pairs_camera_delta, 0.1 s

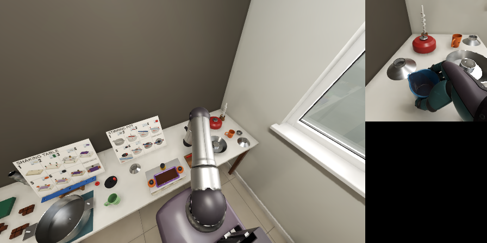R 92 129 1130, -24 12 96, 93 -27 26, 68, tips 16 10 125, 20 94 127, 4 91 126, -13 89 122, -28 91 108. Base. Camera 990, 0 -71 -71

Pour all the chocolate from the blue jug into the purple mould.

position x=+0 y=+0 z=+0 grip=-15 thumb thumb_x=+2 thumb_y=+31 thumb_z=-5 index index_x=+0 index_y=-6 index_z=+1 middle middle_x=+0 middle_y=-16 middle_z=-1 ring ring_x=+0 ring_y=-2 ring_z=+0 | base forward=+0 left=+0 turn_left=+0.0
